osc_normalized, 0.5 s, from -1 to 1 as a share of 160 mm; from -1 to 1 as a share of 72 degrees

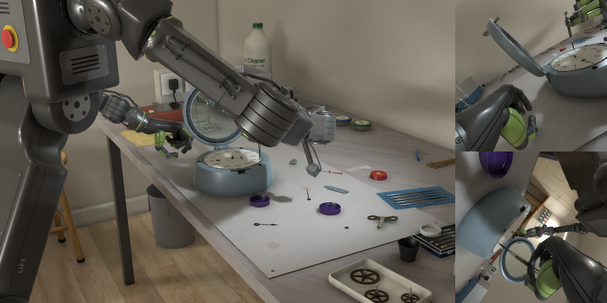R 460 -208 151, 70 71 -9, -72 69 -10, 0, tips 17 36 106, 19 52 108, 7 45 63, -10 43 56, -22 42 51. L 448 44 25, 16 -34 -93, -83 47 -31, 3, tips 17 -34 107, 18 -60 107, 6 -43 74, -10 -40 66, -21 -39 59. Base. Camera -638 -989 554, 74 59 -33, 61 -79 -4

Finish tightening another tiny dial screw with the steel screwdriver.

[0.014, -0.010, 0.000, -0.002, 0.001, -0.255, 1.00, 0.000, 0.000, 0.000, 0.000, 0.000, 0.000, 0.000, 0.000, 0.000, 0.000, 0.000, 0.000, 0.000, 0.000, 0.000, 0.000, 0.000, 0.000, 0.000, 0.000, 0.000, 0.94, 0.000, 0.000, 0.000, 0.000, 0.000, 0.000, 0.000, 0.000, 0.000, 0.000, 0.000, 0.000, 0.000, 0.000, 0.000, 0.000, 0.000, 0.000]
